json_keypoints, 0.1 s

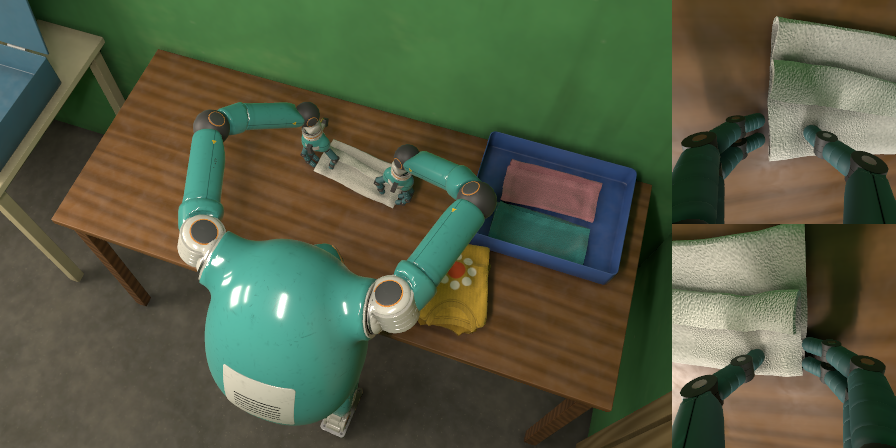R 518 -95 22, 2 16 -99, -6 -99 -16, 39, tips 0 -29 146, 12 27 146, -12 27 146. L 557 143 20, -1 -15 -99, -10 -98 15, 40, tips 0 29 146, 12 -28 146, -12 -28 146. Base. Camera -453 -337 1775, 42 19 -89, 35 -94 -3
{"right": {"points": [515.8, -113.5, 140.0, 519.6, -65.9, 26.1, 516.1, -123.9, 16.9], "thumb": [0.0, -29.2, 145.7], "index": [11.5, 26.7, 146.1], "middle": [-11.5, 26.7, 146.1]}, "left": {"points": [558.7, 161.4, 138.9, 554.0, 113.8, 24.9, 559.8, 172.7, 15.7], "thumb": [0.0, 29.3, 145.6], "index": [11.5, -27.6, 146.2], "middle": [-11.5, -27.6, 146.3]}, "base": [0.0, 0.0, 0.000]}

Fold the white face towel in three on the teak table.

{"right": {"points": [515.9, -113.6, 136.5, 519.1, -68.2, 22.3, 515.9, -121.5, 13.8], "thumb": [0.0, -24.2, 144.7], "index": [11.5, 24.8, 146.0], "middle": [-11.5, 24.8, 146.0]}, "left": {"points": [558.6, 161.3, 134.7, 553.8, 115.5, 20.6, 559.1, 168.9, 11.9], "thumb": [0.0, 25.3, 144.6], "index": [11.5, -25.7, 146.2], "middle": [-11.5, -25.6, 146.2]}, "base": [0.0, 0.1, 0.000]}
